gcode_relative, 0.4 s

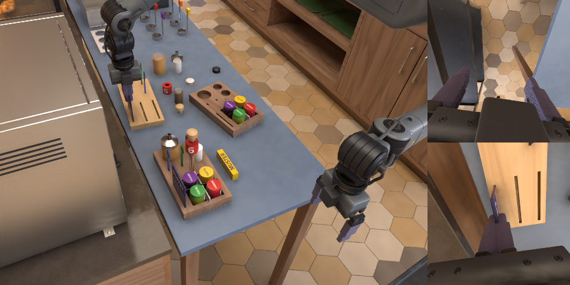R 570 -379 100, 0 0 -100, -100 3 0, 3. L 254 299 179, 0 0 -100, 0 -100 0, 94. Base. Camera 698 591 851, -30 -64 -71, -92 38 5

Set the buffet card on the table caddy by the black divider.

T1 G91 G1 X-14.4 Y8.5 Z34.0 A-0.1 B-0.1 C1.0 S0.0
